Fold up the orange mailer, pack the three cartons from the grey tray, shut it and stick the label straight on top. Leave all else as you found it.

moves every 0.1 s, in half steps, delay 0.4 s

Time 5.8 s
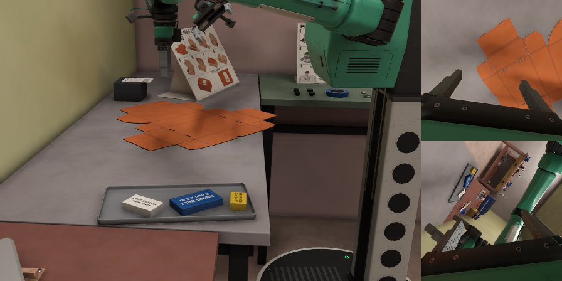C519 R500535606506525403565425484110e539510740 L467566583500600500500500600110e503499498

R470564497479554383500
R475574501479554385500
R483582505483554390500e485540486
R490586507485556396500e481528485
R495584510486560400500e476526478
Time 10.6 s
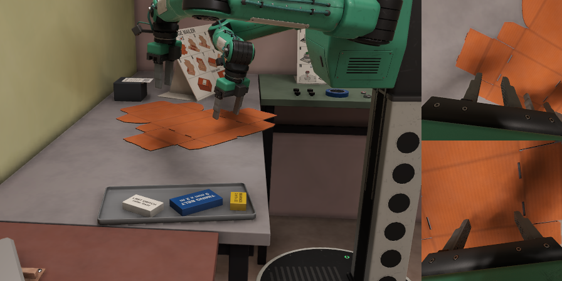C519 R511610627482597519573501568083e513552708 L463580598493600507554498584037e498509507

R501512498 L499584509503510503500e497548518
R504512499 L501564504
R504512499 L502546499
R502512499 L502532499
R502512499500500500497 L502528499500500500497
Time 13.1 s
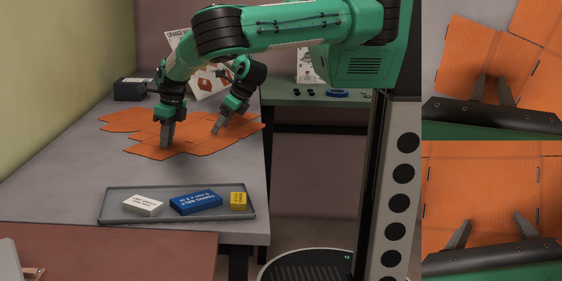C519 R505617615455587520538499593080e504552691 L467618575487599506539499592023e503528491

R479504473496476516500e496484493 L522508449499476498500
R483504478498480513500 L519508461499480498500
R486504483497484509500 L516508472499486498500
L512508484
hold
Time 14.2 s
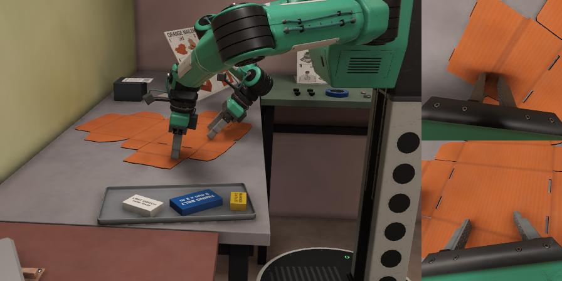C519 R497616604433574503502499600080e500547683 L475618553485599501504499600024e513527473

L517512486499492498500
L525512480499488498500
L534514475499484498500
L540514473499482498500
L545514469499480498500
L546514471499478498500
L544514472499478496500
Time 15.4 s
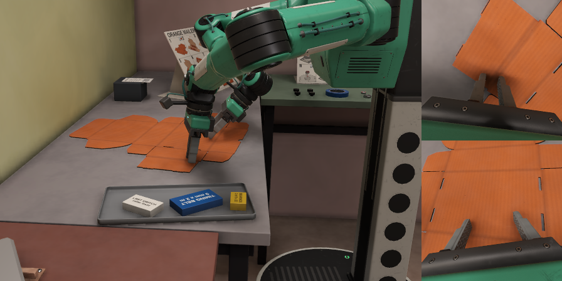C519 R497616604433574501502500600079e500546683 L487618545485599498479499598023e520528465

L526514488499490496500
L518514490
hold
L509514495499498498500
hold
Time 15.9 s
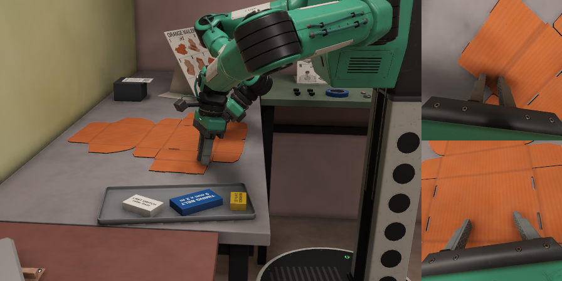C519 R497616604433574501502500600079e500546683 L494618541485599495465499594023e524528461

hold
L509498495
R501500502 L503480495
R501492502 L478464503500502500500
R503484503 L452456515
R513480509498506501500e497494505 L427466527500504500500e464476534
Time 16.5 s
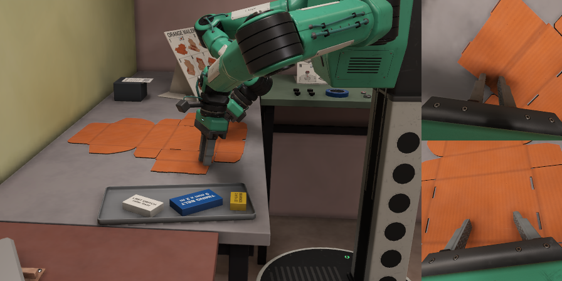C519 R497616604433574501502500600080e500546683 L495618541486599496464499593023e525529461

R521482513500512500500 L407478533500508500500
R522488512500514500500 L400486535498510501500
R520496511500512500500 L400490535498510501500
R512498507 L400494537501510502500e456502560
L399494537501510502500e457502564
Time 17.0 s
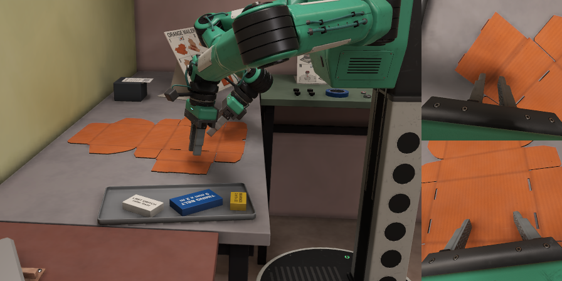C519 R498614604433574502504500600080e500546684 L486610543487599496465499594024e522524463

L399494537501508502500e459504565
R502502501 L400498537501508502500e459510571
L400498537499510502500
L399494537499510502500
L399494537501510502500
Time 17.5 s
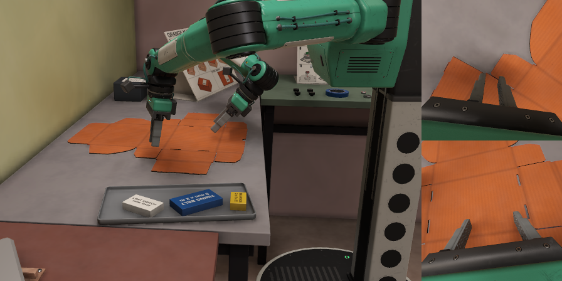C519 R501612606433574508511500599080e501547682 L458608552486599497474500597024e510524478

L400498537501510504500e468518594
L399498537499510504500
L400496535499510502500
L421498528501508502500
L444498521501506502500
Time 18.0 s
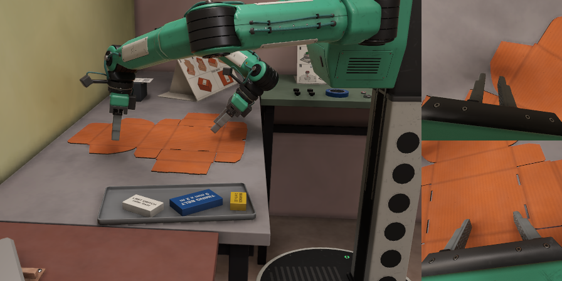C519 R501612606433574508511500599080e500548682 L430608562486599498482500598024e500527499

L471500509
hold
hold
hold
hold
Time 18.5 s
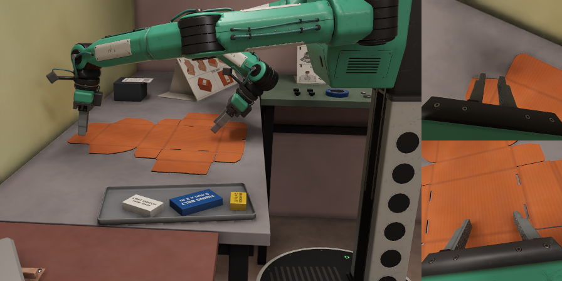C519 R501612607433574508511500599080e500548682 L407607570485599499490499600024e495533525

hold
L506496500
hold
L506496498
hold
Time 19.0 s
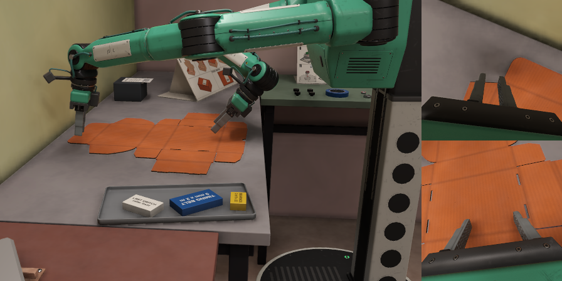C519 R501612606433574508511500599080e500548682 L406608570485599499491500600024e495534527

hold
hold
R502506499500502500500 L502506499
R503514497 L503514497
R501522498 L503524497
R502524499 L503530495499500502500
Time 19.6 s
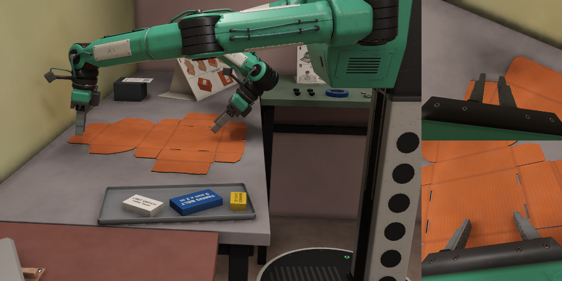C519 R501612607433574508511500599080e500548682 L406607570485599499491500600024e495533526

R502522501 L505534496
R504520501e500504500 L507530496
L509526495
R502520501 L513520494
L515510495e499498490
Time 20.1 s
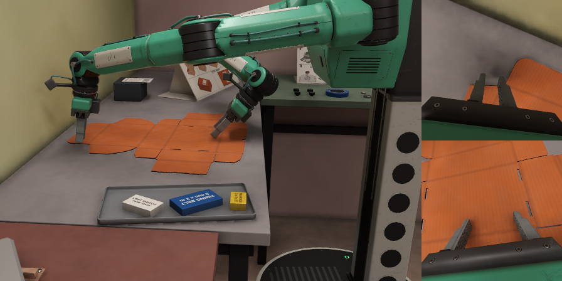C519 R501616606433574509512500599080e501551681 L406613569484599498491500600024e495536527

L518502497
L518502499
L515502500
R502520501 L513502500
L511500501501500498500
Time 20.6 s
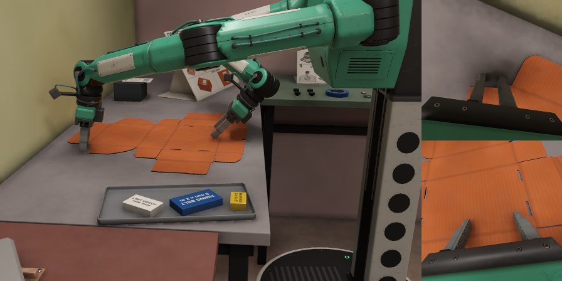C519 R501616606432573510512498599080e501550680 L408618568483599498491500600024e495539525

L511498503508500500500
L509494503516502505500
L509490503527502506500
L510486505537502503500
L511482507536496493500
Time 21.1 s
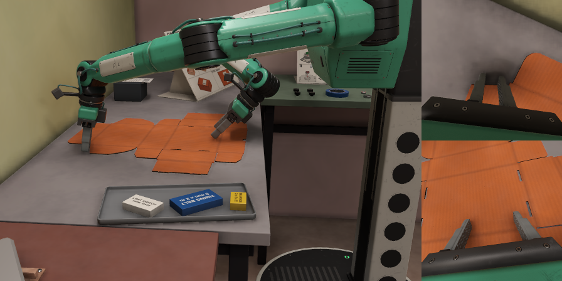C519 R501616606432573509511498599080e501550680 L410618568482598499490499599024e496537521

L511476509530492480500
L513470509521490473500
L515466508513488469500
L518456505507486469500
L524448503503484470500
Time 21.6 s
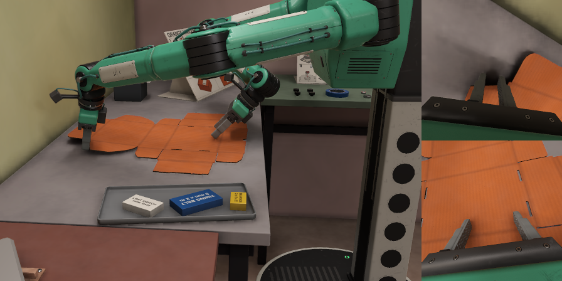C519 R502616606432573509511498599080e501550680 L411615567480595524487474596024e499540508

L528444502502488472500e490472522
L534442502501494477500
L541440504502500480500
L547440504505504482500
L552442505507506481500
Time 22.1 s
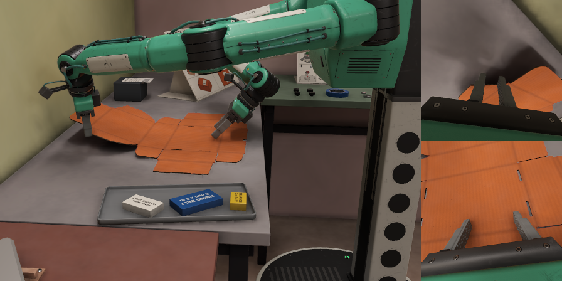C519 R502616606432573509511498599080e501550680 L413606567499595531469471590024e497538512

L554442506509508483500
L562440506512508484500
L571440505516510483500e515488454
L576446502518510482500e516492451
L576454502518510482500e516498455
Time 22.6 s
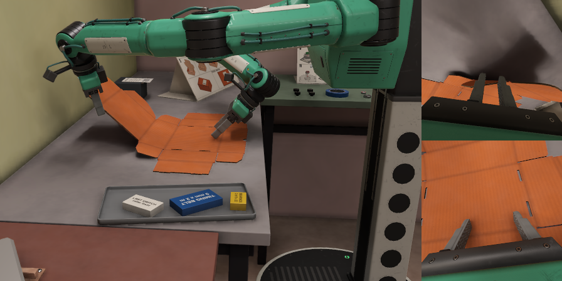C519 R502616606432573509511498599080e501550680 L424589567517592534464473590024e497531508

L568468502513510481500e513506469
L551480503510510484500
L529492506505506490500
L510498505
hold
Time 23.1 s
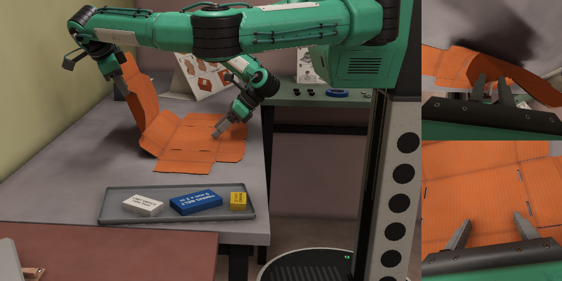C519 R502616606432573509511498599080e501550680 L442575567533583544468466588024e502528494

hold
hold
L489502512509498495491
L475504520518498490476
L463512528529498485500
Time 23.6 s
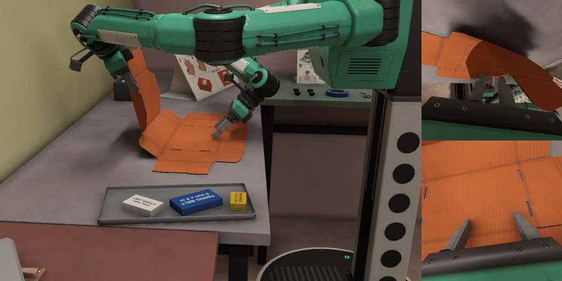C519 R502616606432573509512498599080e500550680 L447573567539580546469465588024e503529491

L457520532535500483500
L475548527526510484500
R501520502494502495500 L495570518516518485500
L505584511510520491500
L509588508507518496500
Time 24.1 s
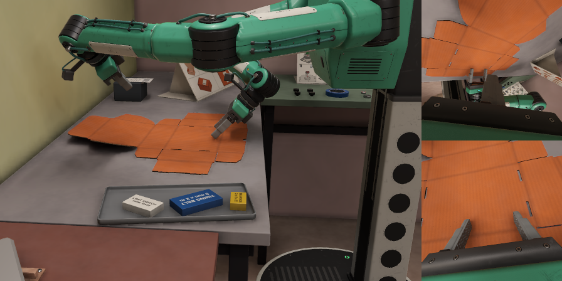C519 R502616606432573509512498599080e501550680 L441575572545568558464454581000e501534498

L517586507510514499500
L524582511513510502500
L534568508516506504500
L546550507518502503500e516544443
L556524498515504502500e521534412
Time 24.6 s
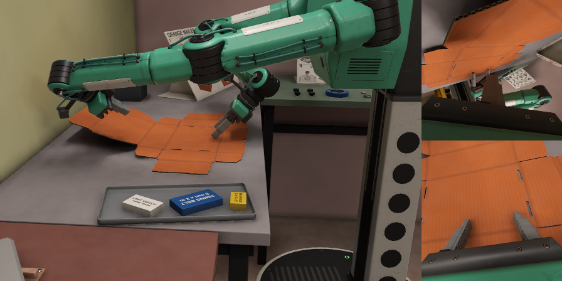C519 R502616606432573509512498599080e500550680 L440595575560554559472446579000e497545523

L563500493510508499500
L565484493505508503500
L565476493501506510500
L560478496493504519500
L551482501484502528500
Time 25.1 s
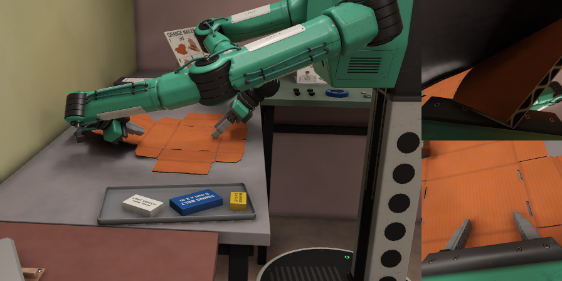C519 R502616606432573509512498599080e501550680 L451608577563547562477434572000e501557517

L540486507474502531500e511458442
L535494506470502530500
L531500505467502529500
L528504504466504525516
L525506505466504525500
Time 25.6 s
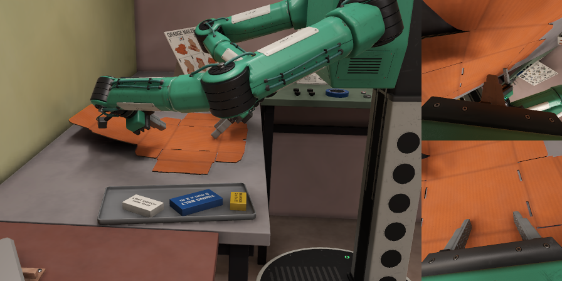C519 R502616606432573509512498599080e501550680 L466604576556561556491437577000e509557493

L525508505464504526520
L528514504465504528500
L528520504466504527500
L526528503470502526500e484472522
L523534501472500523500e485482526
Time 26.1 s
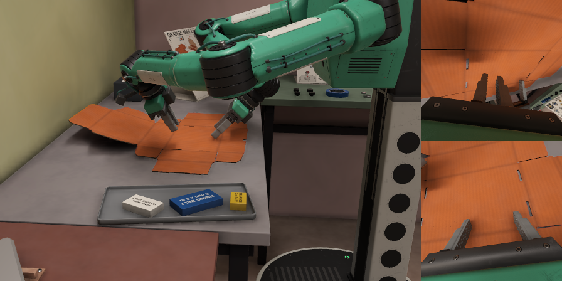C519 R502616606432573509512498599080e501550680 L474605578539587531507464593020e508546487

L518530499478500517500e488492522
L512524498485500511500
L506514498492498507500
hold
hold
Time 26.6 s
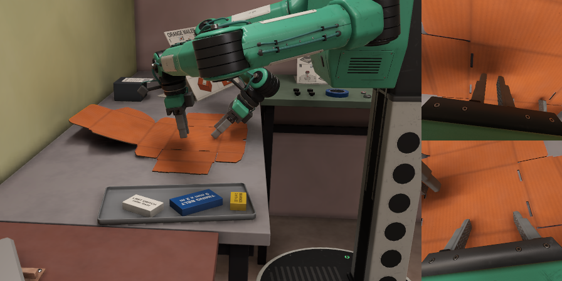C519 R502616606432573509512498599080e501550680 L481612578517598503513495599020e504538492

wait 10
L498502501
hold
hold
hold
L499484498
